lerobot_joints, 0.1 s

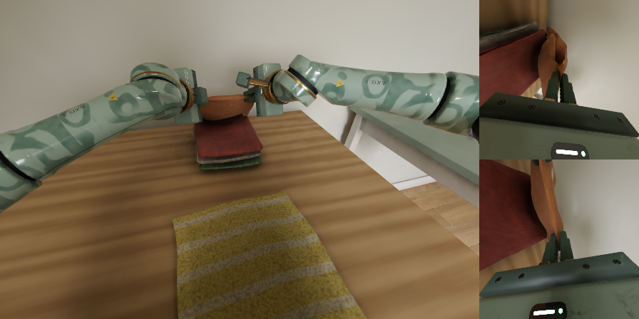R joints 123 44 -97 95 -147 52 -37, 776 -187 956, 88 21 -43, 45 -1 90, 6. L joints 108 10 -76 75 54 -61 -13, 782 -57 957, 83 -39 -40, 43 -2 90, 6. Torso joints 120. Base. Head -15 38. Camera 260 -23 1160, 76 -20 -62, -26 -97 0
{"right_j1.pos": 122.8, "right_j2.pos": 43.8, "right_j3.pos": -97.3, "right_j4.pos": 95.2, "right_j5.pos": -146.6, "right_j6.pos": 51.5, "right_j7.pos": -36.5, "right_grip.pos": 6, "left_j1.pos": 108.1, "left_j2.pos": 9.6, "left_j3.pos": -76.2, "left_j4.pos": 74.7, "left_j5.pos": 53.6, "left_j6.pos": -60.9, "left_j7.pos": -13.0, "left_grip.pos": 5, "t1.pos": 119.9, "forward.pos": 0.0, "left.pos": 0.0, "turn_left.pos": 0.0, "pan.pos": -15.0, "tilt.pos": 38.1}

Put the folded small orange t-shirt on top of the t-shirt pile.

{"right_j1.pos": 122.1, "right_j2.pos": 45.0, "right_j3.pos": -97.5, "right_j4.pos": 98.3, "right_j5.pos": -148.8, "right_j6.pos": 52.9, "right_j7.pos": -34.8, "right_grip.pos": 3, "left_j1.pos": 107.1, "left_j2.pos": 10.8, "left_j3.pos": -76.3, "left_j4.pos": 78.0, "left_j5.pos": 53.9, "left_j6.pos": -63.3, "left_j7.pos": -10.9, "left_grip.pos": 4, "t1.pos": 119.9, "forward.pos": 0.1, "left.pos": -0.1, "turn_left.pos": 0.0, "pan.pos": -15.0, "tilt.pos": 38.2}
